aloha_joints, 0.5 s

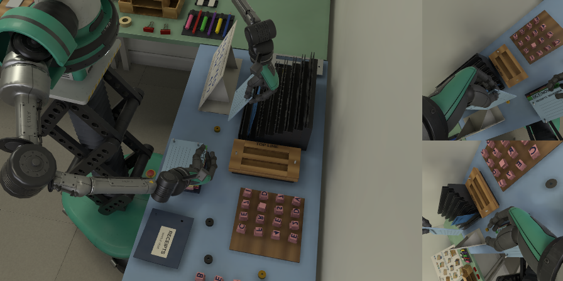R joints 61 69 -96 99 -30 29 -139, 427 -149 147, -7 100 -6, 56 -1 -83, 20, tips 15 30 124, 24 64 125, 6 64 125, -10 40 66, -22 39 59. L joints 92 14 -92 68 84 -84 60, 521 -1 256, -50 -4 -87, -86 -7 50, 0, tips 15 -39 124, 24 -52 125, 6 -54 125, -10 -43 56, -22 -42 51. Torso joints 348. Base. Camera 630 -882 1184, -15 59 -79, 97 25 0
[1.598, 0.248, -1.600, 1.194, 1.468, -1.474, 1.039, 0.00, 0.015, -0.039, 0.124, 0.024, -0.052, 0.125, 0.006, -0.054, 0.125, -0.010, -0.043, 0.056, -0.022, -0.042, 0.051, 1.059, 1.198, -1.670, 1.726, -0.526, 0.500, -2.434, 0.21, 0.015, 0.030, 0.124, 0.024, 0.064, 0.125, 0.006, 0.064, 0.125, -0.010, 0.040, 0.066, -0.022, 0.039, 0.059, 0.348, 0.000, 0.000, 0.000]

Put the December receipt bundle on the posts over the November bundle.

[1.485, -0.027, -1.622, 0.849, 1.547, -1.477, 0.970, 0.00, 0.017, -0.052, 0.119, 0.022, -0.046, 0.123, 0.006, -0.049, 0.123, -0.010, -0.044, 0.055, -0.021, -0.042, 0.051, 0.797, 1.041, -1.379, 1.570, -0.333, 0.501, -2.884, 0.21, 0.015, 0.030, 0.124, 0.024, 0.064, 0.125, 0.006, 0.064, 0.125, -0.010, 0.040, 0.065, -0.021, 0.039, 0.059, 0.347, 0.000, 0.000, 0.000]
